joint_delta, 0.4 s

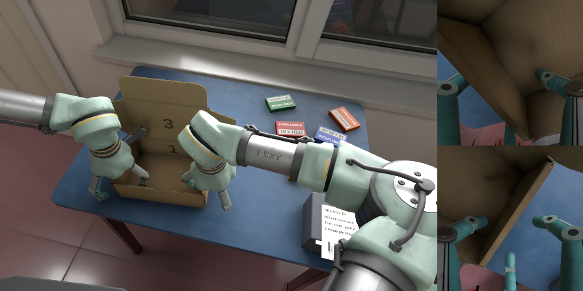R joints 95 40 -103 113 -129 96 -47, 488 -190 43, 15 -5 -99, 3 -100 6, 79, tips 0 -48 146, 41 24 146, -41 24 145. L joints 101 13 -116 95 -106 82 -38, 489 47 20, 2 6 -100, -5 -100 -6, 88, tips 0 51 147, 45 -26 147, -45 -26 146. Torso joints 202. Base. Camera 194 -214 620, 58 4 -81, 10 -99 2

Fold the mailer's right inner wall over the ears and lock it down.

R583465393591348501396509t500496501i504503501m496503501 L490473476483490514505504t500507501i500500500m500500500
